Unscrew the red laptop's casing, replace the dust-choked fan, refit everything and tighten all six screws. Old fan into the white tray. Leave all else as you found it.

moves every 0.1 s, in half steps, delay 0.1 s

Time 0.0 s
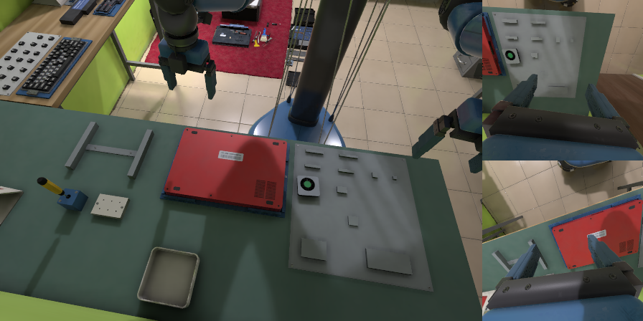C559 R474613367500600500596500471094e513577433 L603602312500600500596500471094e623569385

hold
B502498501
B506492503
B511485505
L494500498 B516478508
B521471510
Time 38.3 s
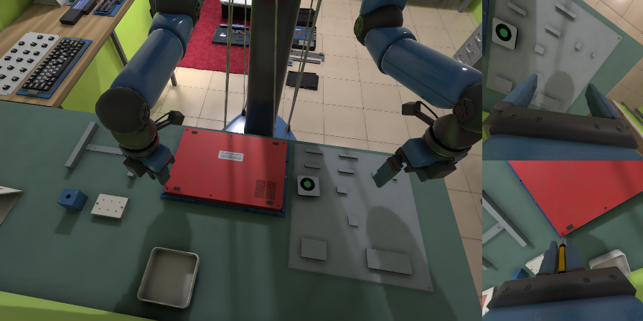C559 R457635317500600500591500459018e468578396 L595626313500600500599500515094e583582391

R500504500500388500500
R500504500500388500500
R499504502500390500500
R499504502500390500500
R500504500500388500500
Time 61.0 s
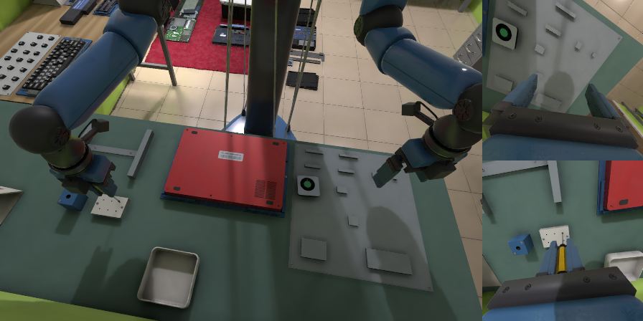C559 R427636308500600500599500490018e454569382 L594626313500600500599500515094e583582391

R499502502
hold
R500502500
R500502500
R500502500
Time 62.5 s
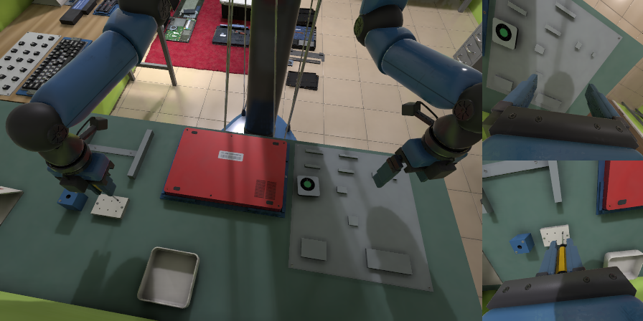C559 R427635308500600500599500490018e454569383 L594626313500600500599500515094e583582391

hold
hold
R500496496
R501492492
hold
hold
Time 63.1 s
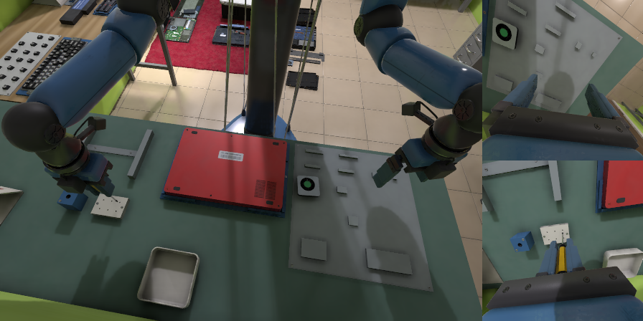C559 R427634307500600500599500490018e454568382 L594626313500600500599500515094e583582391

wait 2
R499504504
R500508506
R500510504
R499508502
R500506500
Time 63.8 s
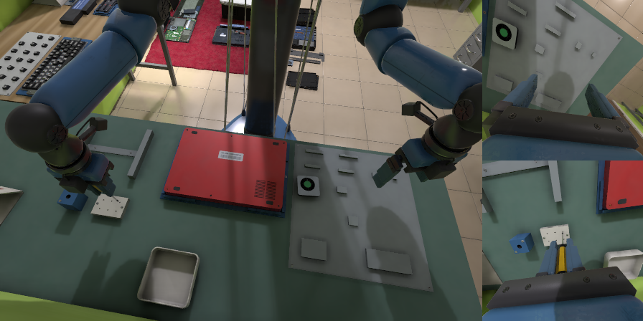C559 R427636308500600500599500490018e454568382 L594626313500600500599500515094e583582391

R500504500
R500502500
R500502500
R500502500
R500502500
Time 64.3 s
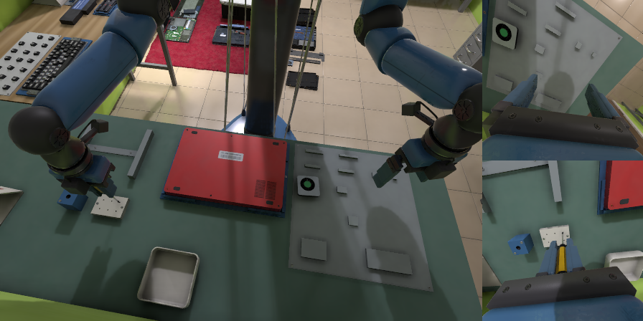C559 R427637308500600500599500490018e454568382 L594626313500600500599500515094e583582391

R502502501
hold
hold
hold
R500498500
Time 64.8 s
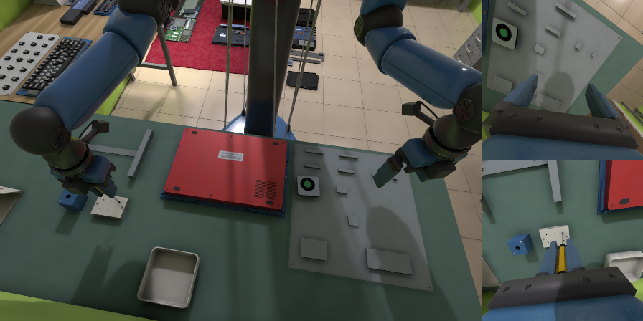C559 R427637308500600500599500490018e454568382 L595626313500600500599500515094e583582391

R499496502
hold
R498496499
hold
hold
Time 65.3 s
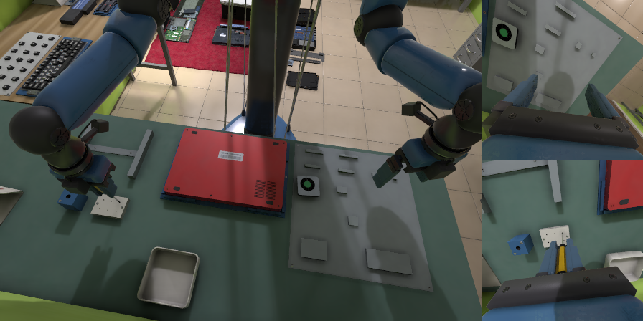C559 R427637308500600500599500490018e454568382 L594626313500600500599500515094e583582391

R500502500
hold
R500502500
R499502502
R499502502
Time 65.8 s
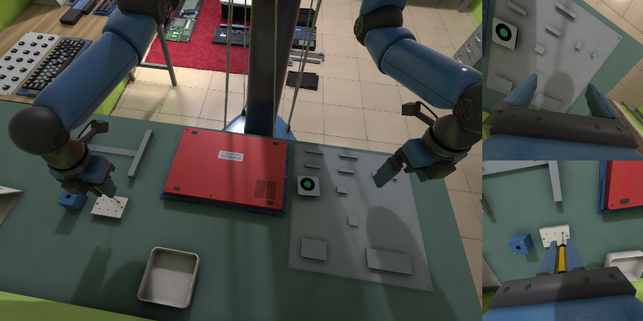C559 R427637308500600500599500490018e454568382 L594626313500600500599500515094e583582391

hold
hold
R500500500
R500496500
hold
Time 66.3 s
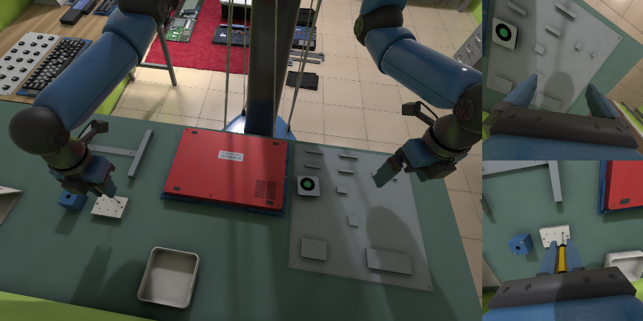C559 R427637308500600500599500490018e454568382 L594626313500600500599500515094e583582391

R502496501
hold
hold
R499500502
R499502502
R500504500
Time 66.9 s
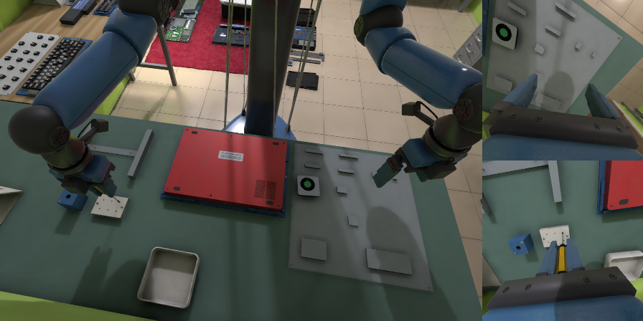C559 R427637308500600500599500490018e454569382 L594626313500600500599500515094e583582391

hold
R500502500
hold
hold
R500500500
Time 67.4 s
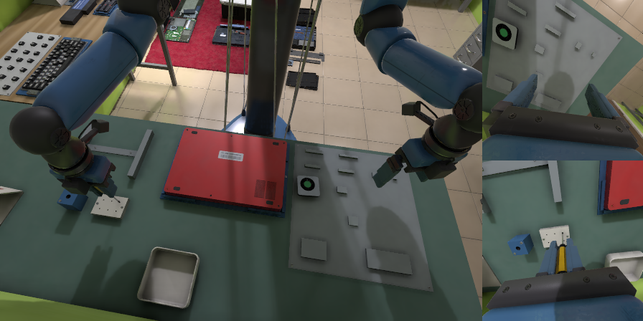C559 R427637308500600500599500490018e454568382 L595626313500600500599500515094e583582391

R500496500
hold
R502496501
hold
hold
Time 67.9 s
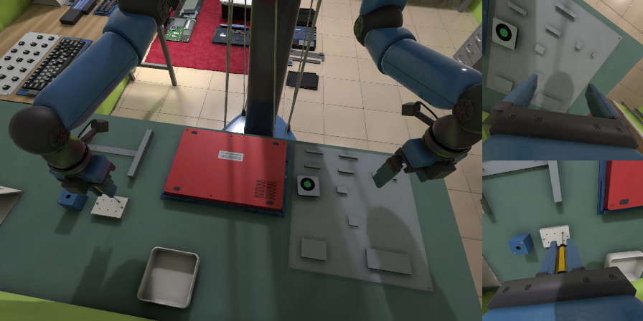C559 R427636308500600500599500490018e454569382 L594626313500600500599500515094e583582391

R500500500
R500502500
R500504500
hold
hold
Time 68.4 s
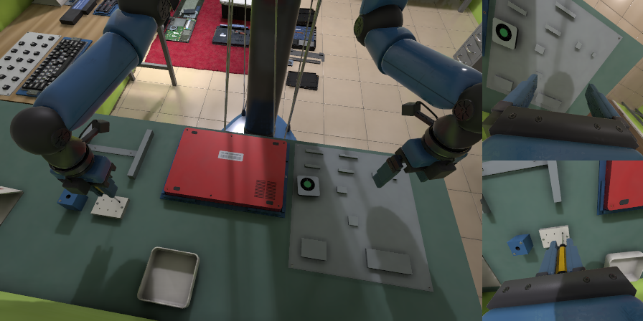C559 R427637308500600500599500490018e454568382 L594626313500600500599500515094e583582391

hold
hold
hold
R500496500
R500494500
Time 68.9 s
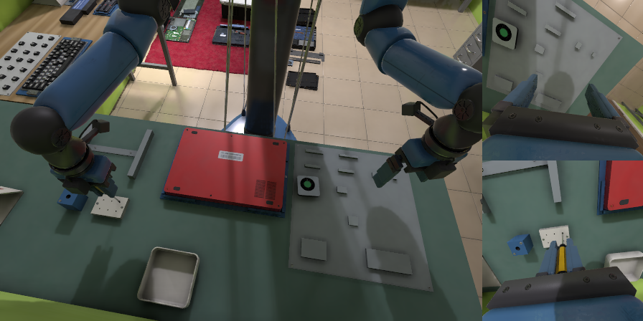C559 R427637308500600500599500490018e454569382 L594626313500600500599500515094e583582391

R500492500
R500490500
R499490502
R501494503
hold
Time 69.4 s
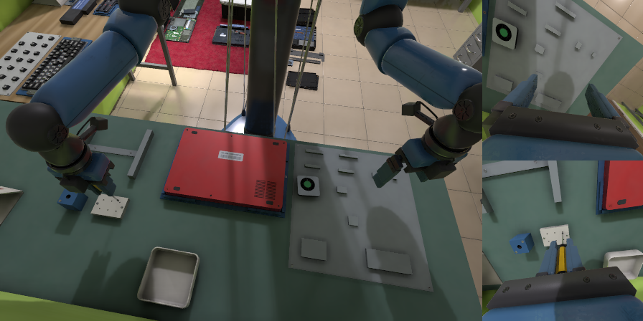C559 R427635308500600500599500490018e454569383 L594626313500600500599500515094e583582391

R501498498
hold
hold
R499496497
R498492495
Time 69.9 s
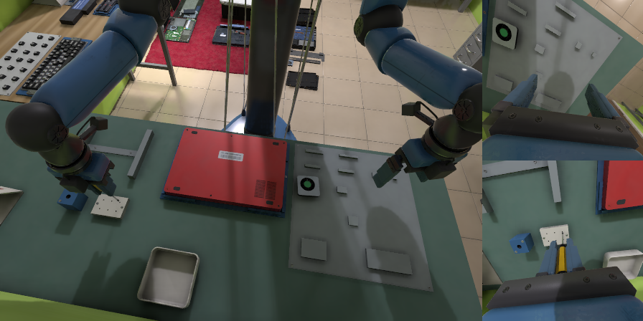C559 R427635308500600500599500490018e455569383 L594626313500600500599500515094e583582391

R498492495
hold
hold
R502504505
R503510508
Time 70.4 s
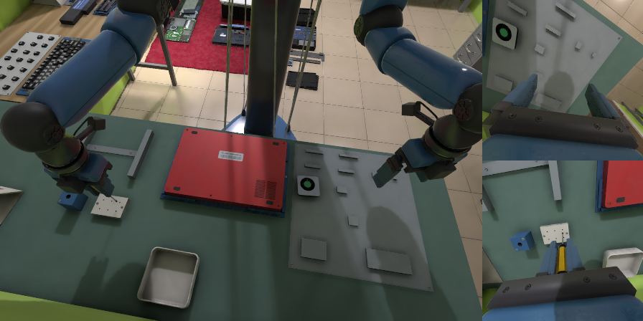C559 R427634307500600500599500490018e454568382 L594626313500600500599500515094e583582391

R502510505
R501508503
R499506502
R500506500
R500504500
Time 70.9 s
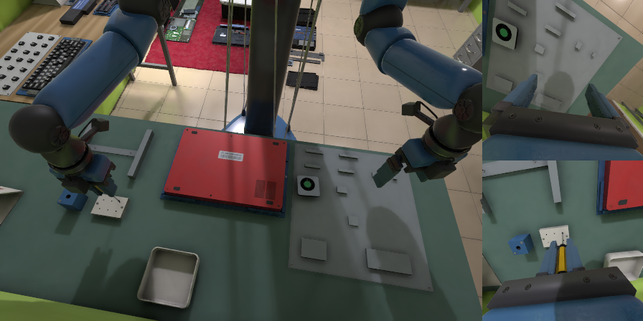C559 R427636308500600500599500490018e454569383 L594626313500600500599500515094e583582391

R500502500
R500502500
R500502500
hold
hold
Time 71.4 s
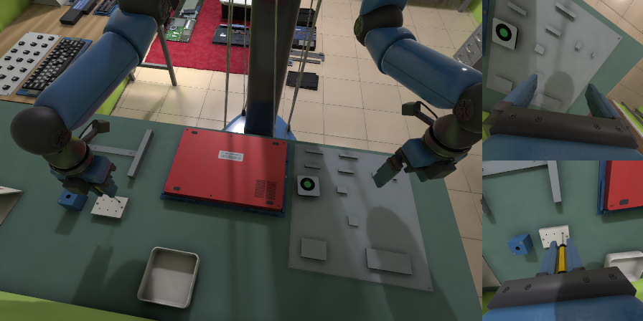C559 R427637308500600500599500490018e454568382 L594626313500600500599500515094e583582391

R500498500
R499496502
hold
R499496502
hold
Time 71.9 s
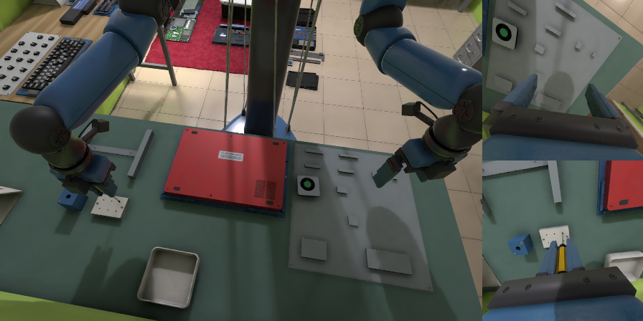C559 R427637308500600500599500490018e454569383 L594626313500600500599500515094e583582391

hold
R499502502
hold
R500502500
R500502500
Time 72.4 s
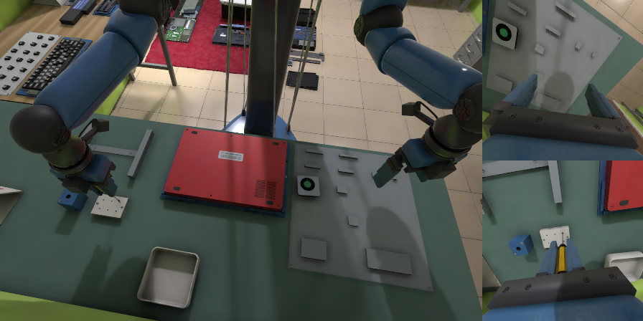C559 R427637308500600500599500490018e454569383 L594626313500600500599500515094e583582391

R502502501
hold
hold
R500502500
hold
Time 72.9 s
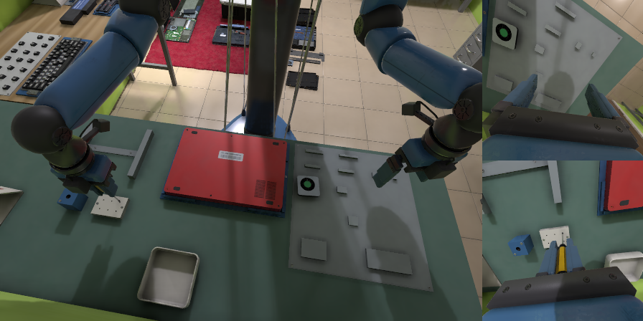C559 R427637308500600500599500490018e454569383 L595626313500600500599500515094e583582391

R500498500
R500496500
hold
R500496500
hold
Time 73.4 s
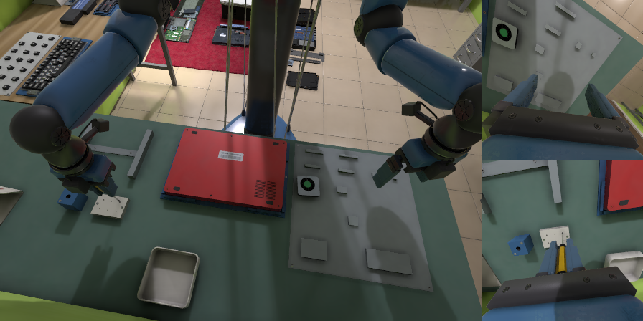C559 R427637308500600500599500490018e454569383 L594626313500600500599500515094e583582391

R503498499
R503502499
R500502500
R500502500
R500502500
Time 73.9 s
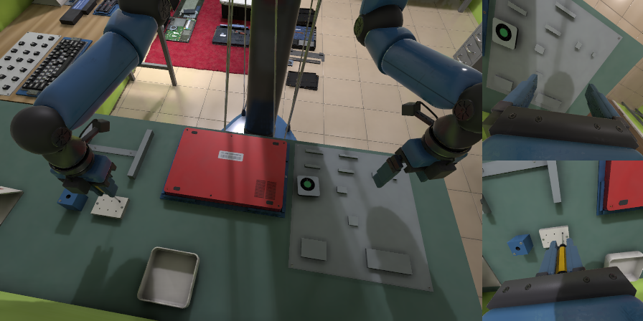C559 R427637308500600500599500490018e455569383 L594626313500600500599500515094e583582391

R500502500
hold
hold
R499498502
R499496502
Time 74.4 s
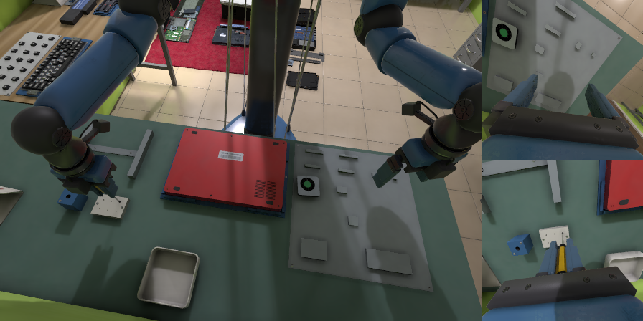C559 R427637308500600500599500490018e454569383 L594626313500600500599500515094e583582391

R501496498
R501496498
R499496497
R499498497
R500502500
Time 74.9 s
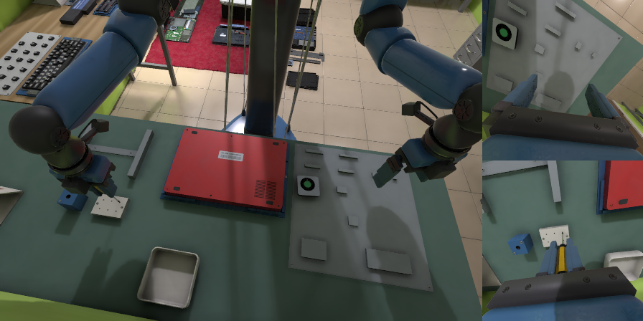C559 R427636308500600500599500490018e454568382 L594626313500600500599500515094e583582391

R500504500
hold
R500502500
hold
hold
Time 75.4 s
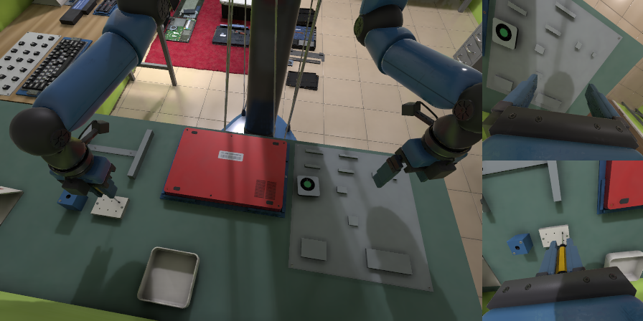C559 R427637308500600500599500490018e454568382 L594626313500600500599500515094e583582391

R500498500
R500496500
R500494500
R499494502
R501490503
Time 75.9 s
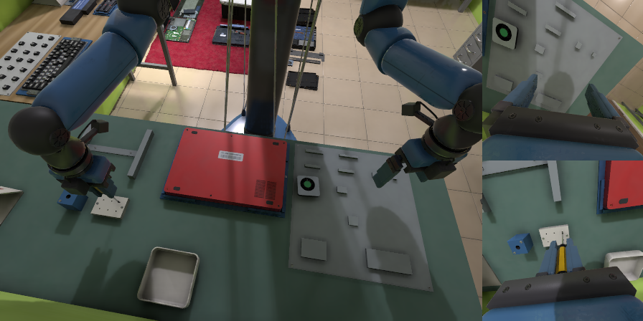C559 R427636308500600500599500490018e454568382 L594626313500600500599500515094e583582391

R502488501
hold
hold
hold
R499494497
R497492497
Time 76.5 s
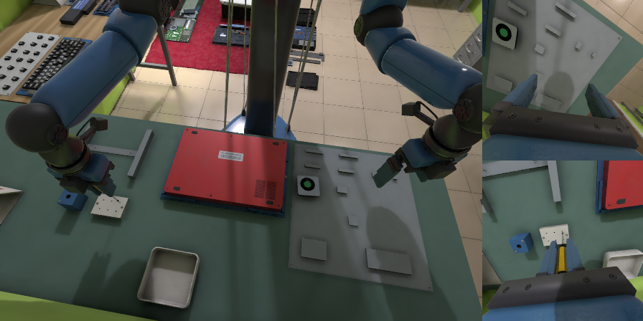C559 R427634308500600500599500490018e454568382 L594626313500600500599500515094e583582391

R497494497
hold
R500498500
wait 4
R500504504
R501510507
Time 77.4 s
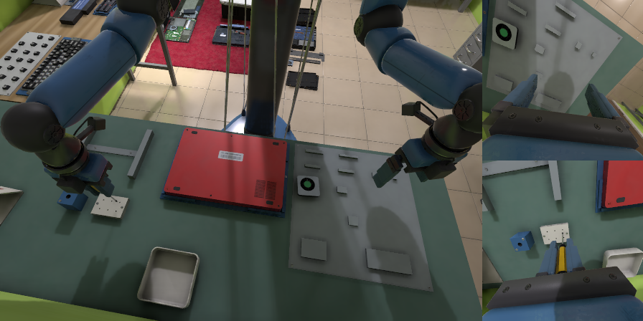C559 R427634307500600500599500490018e454568382 L594626313500600500599500515094e583582391

R500510504
R501508503
R499506502
R499504502
R500502500
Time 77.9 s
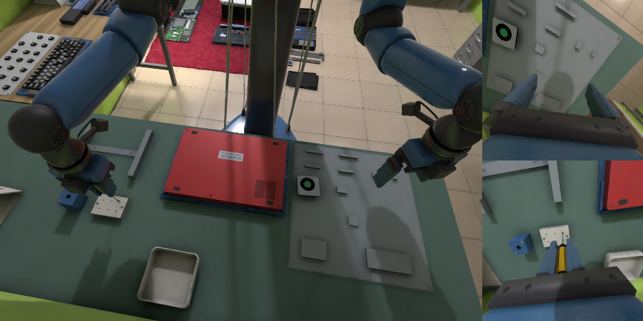C559 R427636308500600501599500490018e454569382 L594626313500600500599500515094e583582391

R500502500
R500502500
R500502500
R500502500
hold
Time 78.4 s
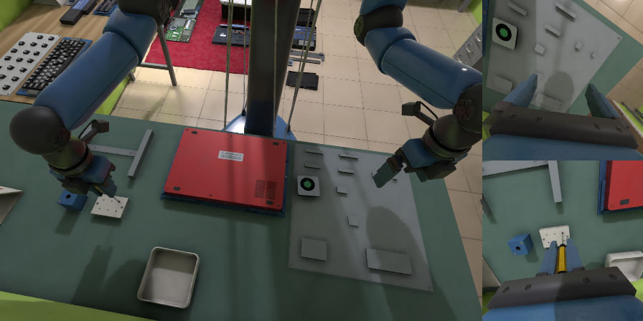C559 R427637308500600500599500490018e454568382 L594626313500600500599500515094e583582391

hold
R500498500
R500496500
R500496500
R502496501
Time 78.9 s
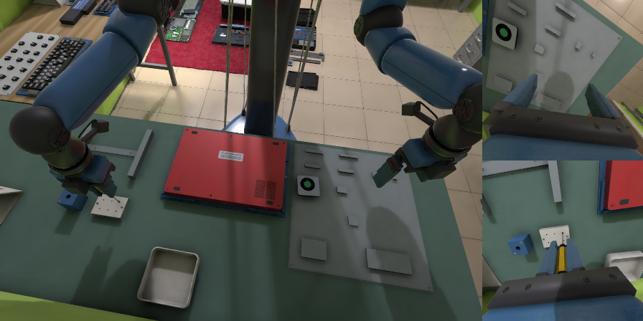C559 R427637308500600500599500490018e454568382 L594626313500600500599500515094e583582391

hold
hold
R500500500
R500502500
R500504500
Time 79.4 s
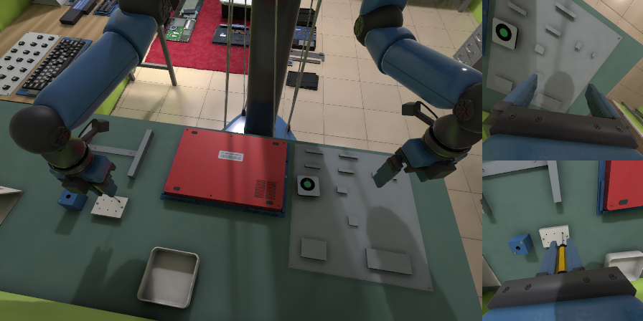C559 R427637308500600500599500490018e454569382 L594626313500600500599500515094e583582391

R500504500
hold
hold
hold
hold
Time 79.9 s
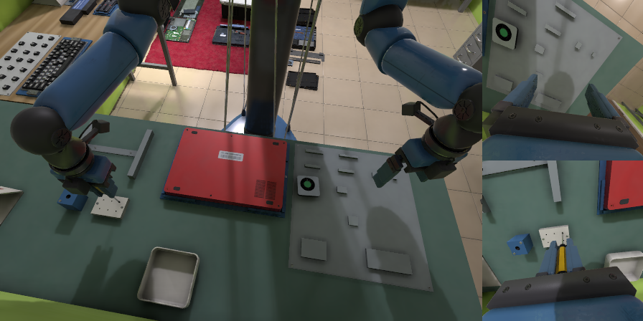C559 R427637308500600500599500490018e454568382 L595626313500600500599500515094e583582391

R499498502
R499496502
hold
R500496500
hold
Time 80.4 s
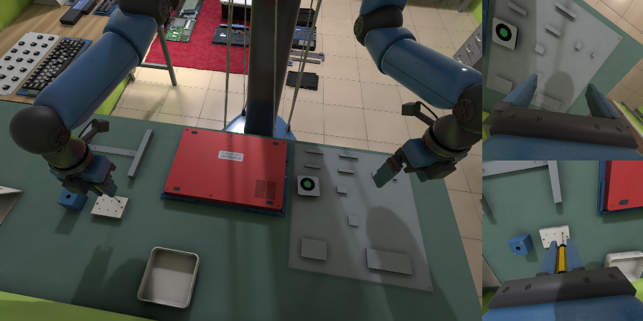C559 R427637308500600500599500490018e454569382 L594626313500600500599500515094e583582391

hold
R500500500
R500502500
R500504500
hold
R500502500
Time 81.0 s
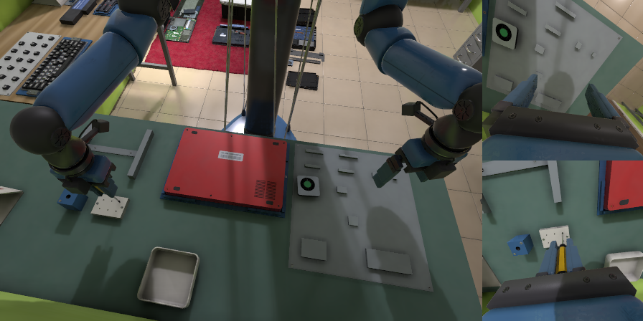C559 R427637308500600500599500490018e454568382 L594626313500600500599500515094e583582391

hold
hold
R499498502
R499496502
hold
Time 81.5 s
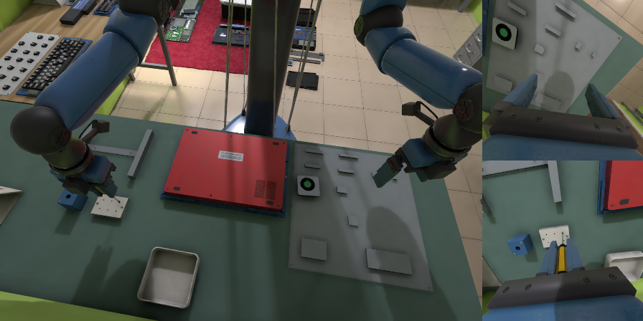C559 R427637308500600500599500490018e454569382 L594626313500600500599500515094e583582391

R500496500
hold
hold
R500500500
R500502500
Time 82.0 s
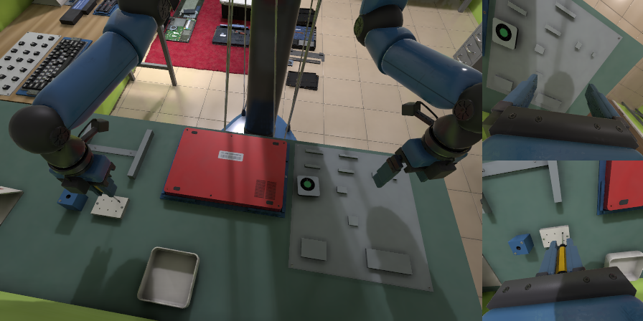C559 R427637308500600500599500490018e454569382 L594626313500600500599500515094e583582391

R500504500
hold
R499502502
hold
hold
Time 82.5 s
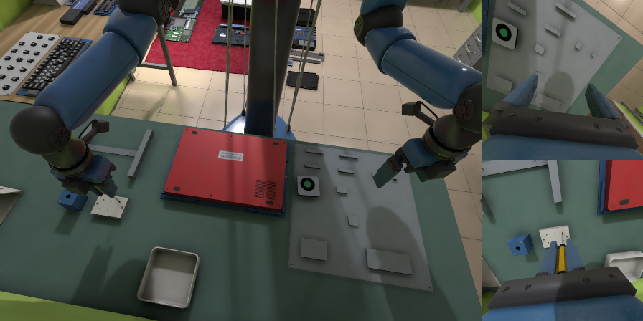C559 R427637308500600500599500490018e454568382 L595626313500600500599500515094e583582391

hold
R500500500
R500496500
R500494500
R500492500
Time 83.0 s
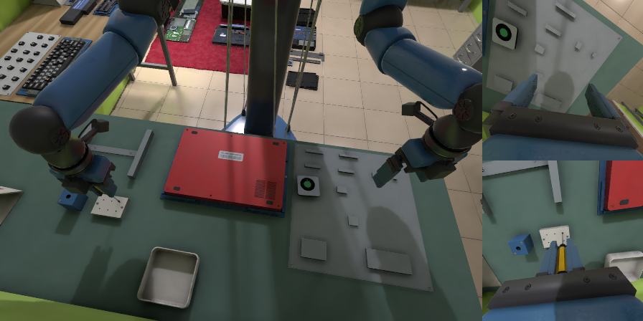C559 R427637308500600500599500490018e454569382 L594626313500600500599500515094e583582391

R500490500
R500490500
R501494503
hold
R500498500
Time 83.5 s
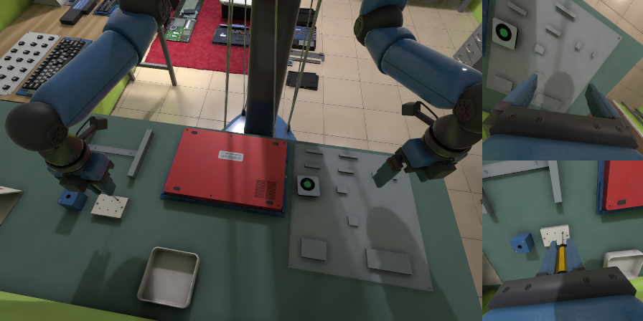C559 R427635308500600500599500490018e454569383 L594626313500600500599500515094e583582391

hold
hold
hold
R500496496
R499492493
R500494494
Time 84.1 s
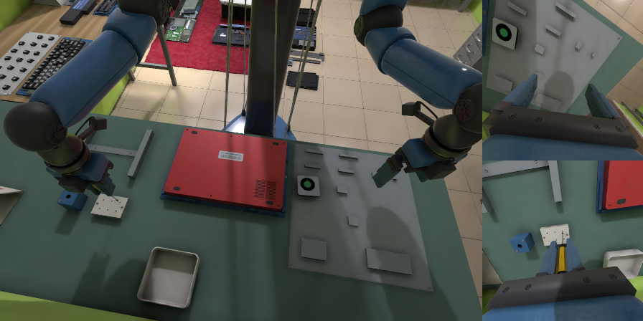C559 R427634307500600500599500490018e454568382 L594626313500600500599500515094e583582391

R501498498
hold
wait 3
R501498503
hold
hold
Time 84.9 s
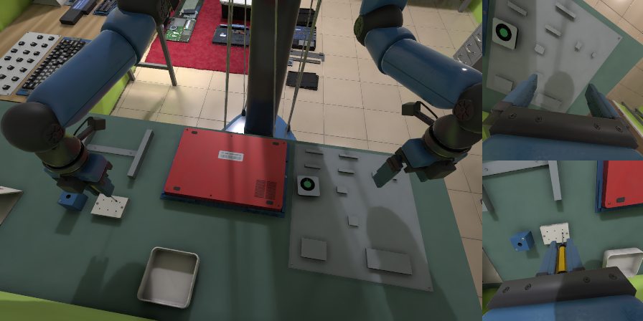C559 R427634307500600500599500490018e454568382 L594626313500600500599500515094e583582391

R500500500
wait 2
R500504504
R501508507
R502510505
R501508503
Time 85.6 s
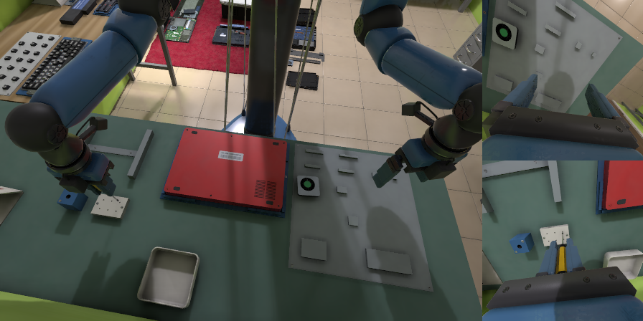C559 R427635308500600500599500490018e454569383 L594626313500600500599500515094e583582391

R500506500
R500504500
R500502500
R499504502
hold
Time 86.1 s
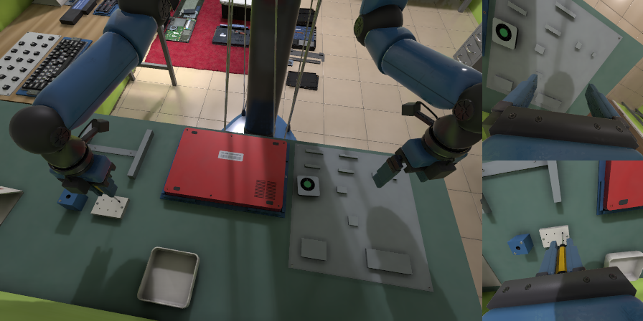C559 R427637308500600500599500490018e454569382 L594626313500600500599500515094e583582391

R500502500
hold
hold
R502498501
R502496501
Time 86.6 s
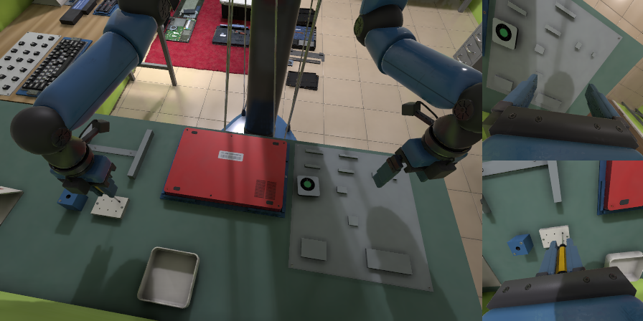C559 R427637308500600500599500490018e454569383 L594626313500600500599500515094e583582391

R500496500
R498496499
hold
hold
R500502500
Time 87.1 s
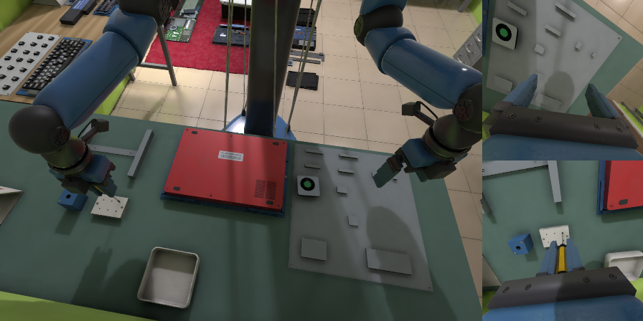C559 R427636308500600500599500490018e454569382 L594626313500600500599500515094e583582391

hold
R500502500
R500502500
hold
hold
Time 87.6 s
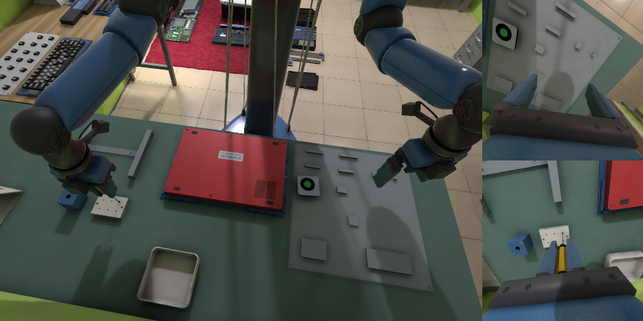C559 R427637308500600500599500490018e454568382 L594626313500600500599500515094e583582391

hold
R500502500
hold
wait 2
R501500503
R502502501
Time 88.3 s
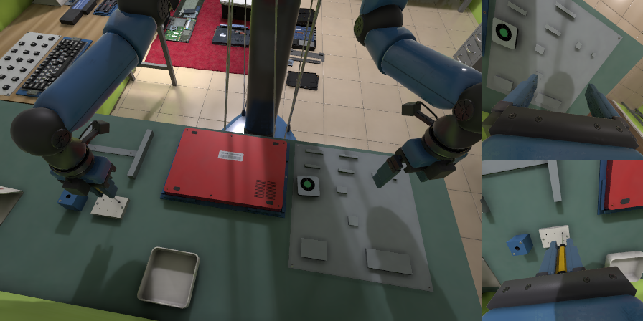C559 R427638308500600500599500490018e454568382 L594626313500600500599500515094e583582391

R500504500
R500502500
R502500501
R506500500
R508500501
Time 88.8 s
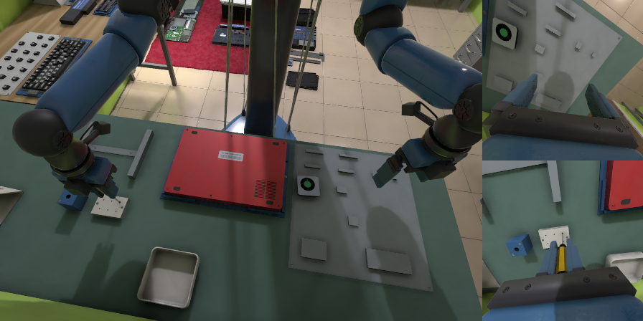C559 R427638308500600500599500490018e454568382 L594626313500600500599500515094e583582391

R508498501
R508492501
R506486500
R506480502
R506476502
